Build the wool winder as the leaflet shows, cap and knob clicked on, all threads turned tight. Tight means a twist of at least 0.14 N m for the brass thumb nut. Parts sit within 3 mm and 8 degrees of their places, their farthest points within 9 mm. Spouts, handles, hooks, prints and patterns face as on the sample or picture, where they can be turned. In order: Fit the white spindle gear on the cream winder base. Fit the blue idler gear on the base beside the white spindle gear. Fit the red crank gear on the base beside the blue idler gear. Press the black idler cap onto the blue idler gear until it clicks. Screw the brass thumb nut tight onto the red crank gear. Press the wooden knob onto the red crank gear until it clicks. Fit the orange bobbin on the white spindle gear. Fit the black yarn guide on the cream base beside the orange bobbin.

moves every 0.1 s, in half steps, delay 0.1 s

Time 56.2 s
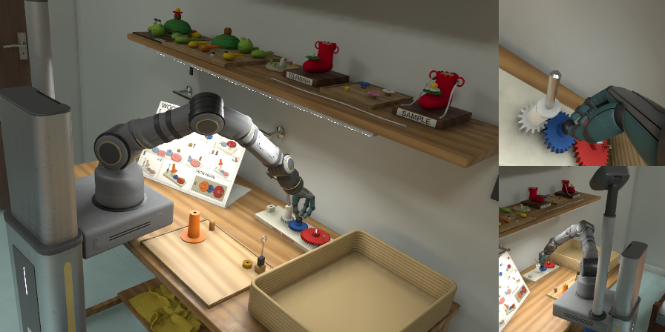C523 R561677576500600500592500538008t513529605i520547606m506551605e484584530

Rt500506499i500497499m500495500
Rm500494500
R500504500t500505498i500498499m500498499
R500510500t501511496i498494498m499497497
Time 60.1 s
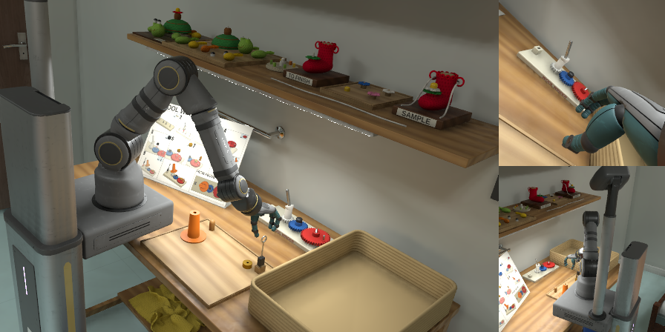C523 R528670534511599508581486557040t513513605i520565605m505566605e464562531

R453532436485490520500
R474536465490494513500
R490528487
hold
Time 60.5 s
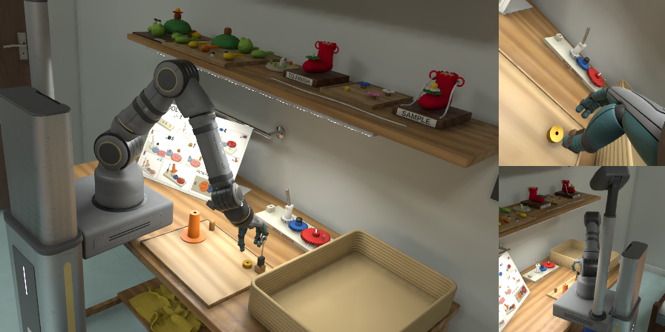C523 R520675523500600501578499562040t513513605i520565605m505566605e464563528

hold
hold
R504518502
R506538503
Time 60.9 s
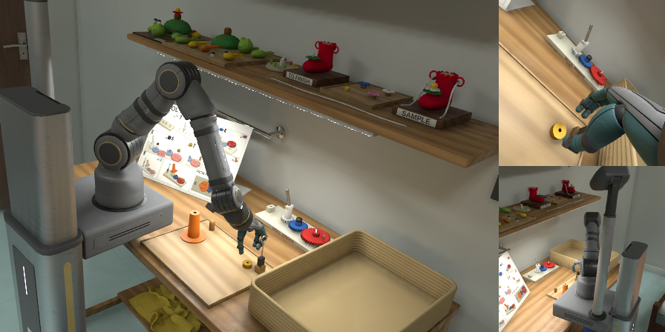C523 R520677523500600500578500562040t513513605i520565605m505566605e466564528

R504552500
R502554500
R502546500
R502536502
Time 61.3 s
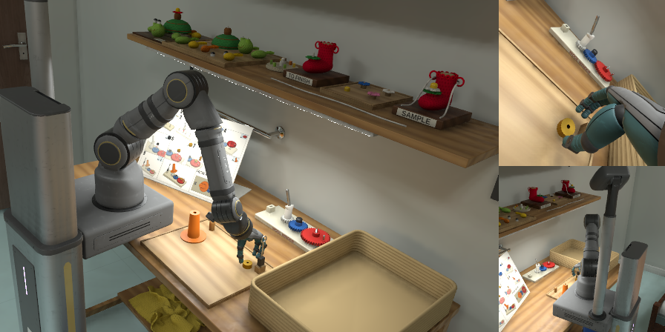C523 R520685523500600500578500562040t513513605i520565605m505566605e471569526

R500522502
hold
R500502500
hold
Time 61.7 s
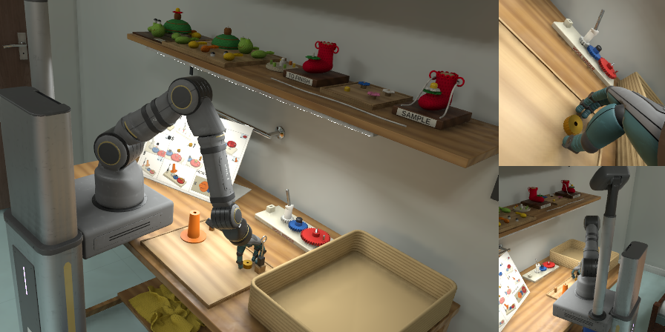C523 R520689523500600500578500562040t513513605i520565605m505566605e473572525

hold
Rt500507500i500494500m500495500
R500498502500502500500t500512500i500489500m500489500
Rt500511500i500489500m500489500
Rt500505499i500498500m500499500
Rt501507498i499499499m500501499
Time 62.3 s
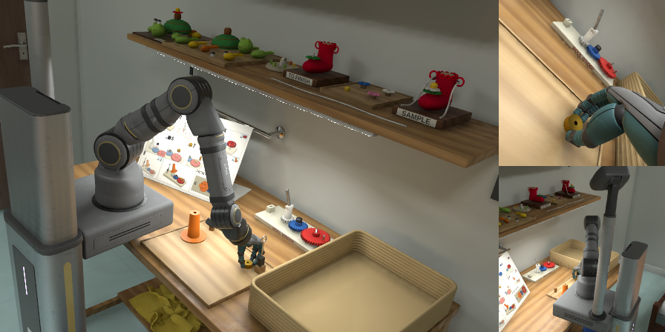C523 R520689523500600500579500562023t512521605i520557606m505556605e473572525

Rt502512496i499496498m500498498
Ri499494498
Rt501511497i499491498m500494499
hold
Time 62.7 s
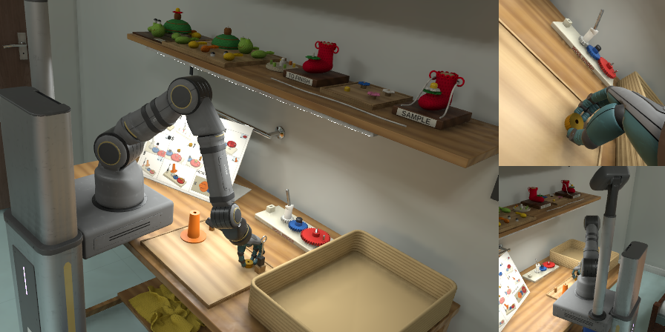C523 R520689523500600500579500562021t513524604i520559605m505557604e473572525

R500496500i499491498m500495499
R500482500t501509498i499493499m500497499
R502462502498500500500t501507498i499494499m500498499
R507434507492500497500
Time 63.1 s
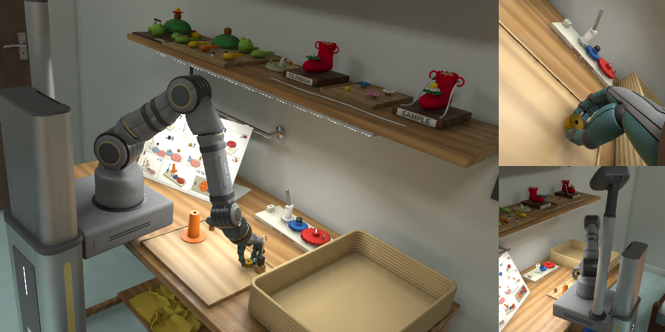C523 R520687523500600500579500562021t513523604i520558605m505556605e473571525

R516412514487498492500
R525394523479498489500
R534386532473498487500t501509498
R543398541468498484500t501511498i499493498m500497499
